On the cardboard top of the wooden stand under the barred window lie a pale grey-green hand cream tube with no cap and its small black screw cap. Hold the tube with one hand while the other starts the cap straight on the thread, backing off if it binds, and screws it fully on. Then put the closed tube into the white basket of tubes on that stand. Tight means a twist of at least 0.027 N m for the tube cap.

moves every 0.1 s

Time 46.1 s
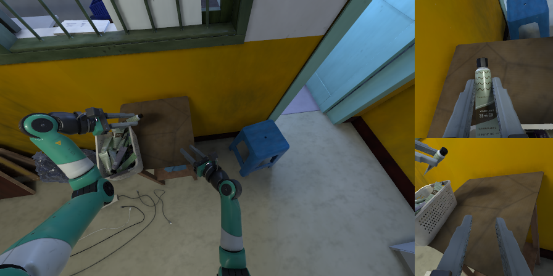C564 R478638311434530569574540554034e519621208 L428619334552567553544533416024e413617262

L479503493495475496500
L479505493495475496500
L478506492495475495500
L478507492495475495500
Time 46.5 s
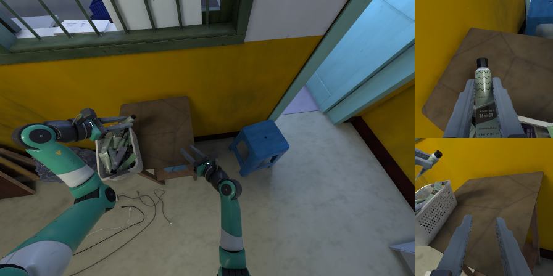C564 R478638311434530569574540554034e519621208 L421620332539568562565527429024e415620258

L477509492495476495500
L477511491495476496500
L477512490495475496500
L476514489495475496500
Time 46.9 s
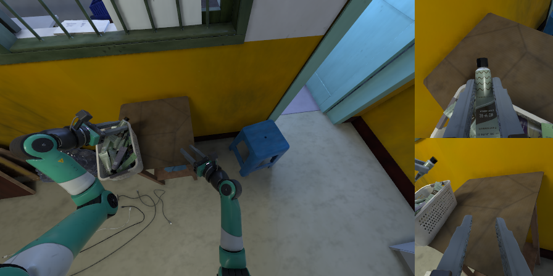C564 R478638311434530569574540554034e519621208 L414623330526570567583519447024e416623253

L476515488495475496500
L476517487495475496500
L475518486495475497500
L478517486496477498500
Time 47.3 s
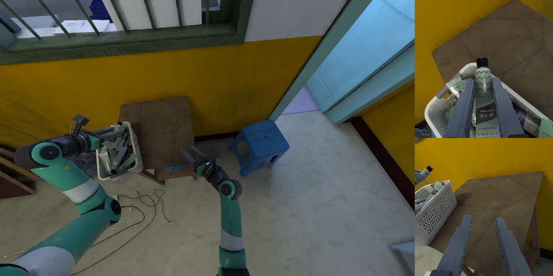C564 R478638311434530569574540554034e519621208 L407627326512572568594513470024e419625248

L481515488496481499500
L487510491498487499500
hold
hold
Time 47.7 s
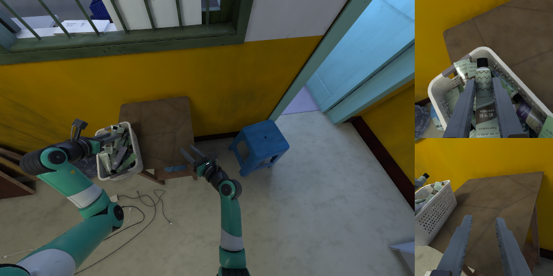C564 R478638311434530569574540554034e519621208 L402631323501574567598511485024e421627245

L499501499
hold
hold
L500502500
L500504500499500500500
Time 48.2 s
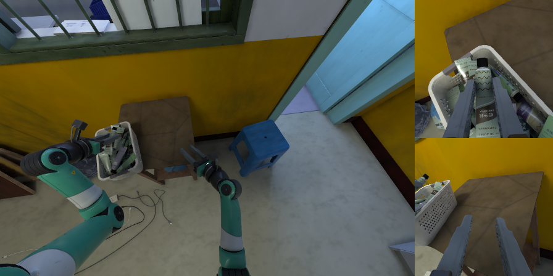C564 R478638311434530569574540554034e519621208 L402632323501574567598511486024e421627244

L500506500
L500507500
L500507500
L500508500
